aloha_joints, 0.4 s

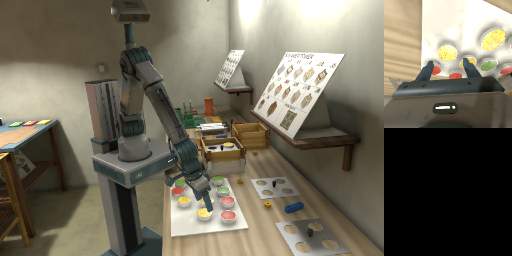R joints 26 37 16 115 13 28 -93, 526 -50 74, 10 25 -96, -93 37 0, 73. Torso joints 519. Base. Camera 1078 -683 615, -65 70 -29, 74 67 -6
[0.453, 0.639, 0.275, 2.007, 0.221, 0.484, -1.622, 0.67, 0.519, 0.000, 0.000, 0.000]

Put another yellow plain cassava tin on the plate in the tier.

[0.455, 0.668, 0.274, 2.003, 0.218, 0.461, -1.628, 0.70, 0.519, 0.000, 0.000, 0.000]
